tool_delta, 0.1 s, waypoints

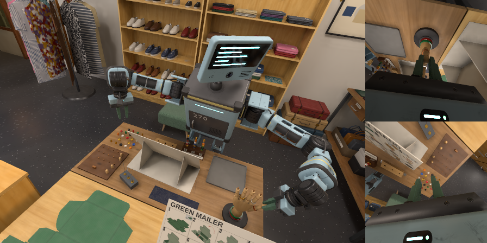R -260 574 768, 0 100 0, -89 0 -46, 25. L 443 735 400, -41 89 19, -42 0 -91, 14. Base. Camera 1703, 6 60 80, 100 -10 0

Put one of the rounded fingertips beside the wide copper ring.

R501500500500499500500 L500500500500500500510 B500500500
